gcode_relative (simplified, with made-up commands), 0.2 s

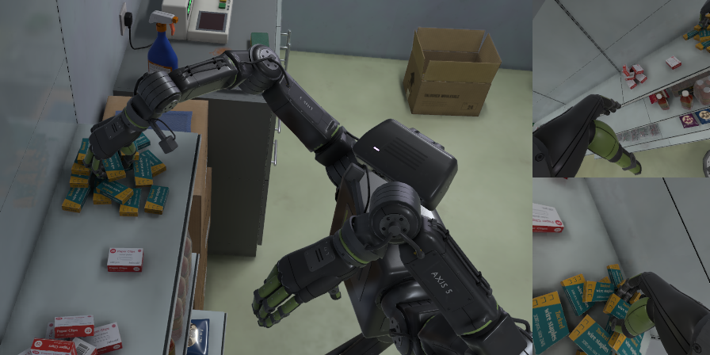R 582 -214 1299, 3 -25 -97, 97 23 -3, 35, tips 15 21 125, 24 71 126, 6 70 126, -10 40 66, -21 39 59. L 328 275 1469, 0 0 -100, -100 0 0, 96, tips 15 12 123, 21 -106 124, 4 -106 125, -13 -107 122, -28 -104 102. Base. Camera 559 797 2302, -21 -67 -72, -97 22 8

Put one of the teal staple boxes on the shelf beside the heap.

T1 G91 G1 X0.5 Y0.6 Z6.7 A0.0 B0.0 C0.0 S19.7
T1 M100 (thumb) 0.0 -0.1 -0.8
T1 M100 (index) 0.0 1.0 0.1
T1 M100 (middle) 0.0 1.6 -0.8
